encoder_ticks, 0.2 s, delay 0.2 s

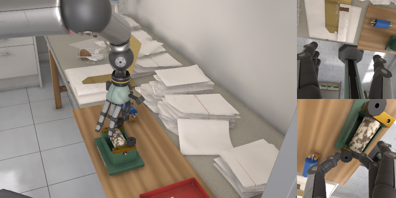R joints 106 38 -127 102 -62 7 -55, 521 -241 114, -1 -1 -100, -89 -46 1, 24, tips 0 -22 144, 23 77 145, 0 20 146, -23 87 141. L joints 129 22 -123 98 -69 33 -109, 544 132 320, 0 0 -100, 0 -100 0, 126, tips 0 76 145, 23 -74 147, 0 -74 147, -23 -74 147. Torso joints 728. Base. Camera 174 -1005 726, 43 73 -53, 88 -48 6
3256,2477,606,3214,1341,2126,1425,24,0,-22,144,23,77,145,0,20,146,-23,87,141,3512,2301,654,3162,1260,2421,812,126,0,76,145,23,-74,147,0,-74,147,-23,-74,147,728,0,0,2048

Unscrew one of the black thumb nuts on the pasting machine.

3236,2488,639,3213,1320,2114,1406,27,0,-23,144,23,78,145,0,21,146,-23,88,141,3513,2301,654,3162,1259,2421,812,126,0,76,145,23,-74,147,0,-74,147,-23,-74,147,728,0,0,2048
